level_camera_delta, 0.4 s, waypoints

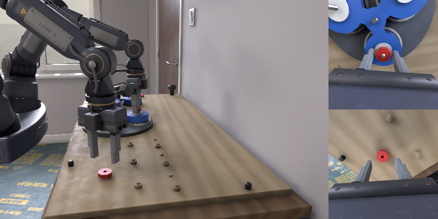R -144 284 605, 0 100 0, 89 0 -45, 53. L -107 276 1015, 0 100 0, 13 0 99, 44. Base. Camera 358, 0 27 96, 100 0 0

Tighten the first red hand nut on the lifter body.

R500500500 L500500500500500500460 B500500500
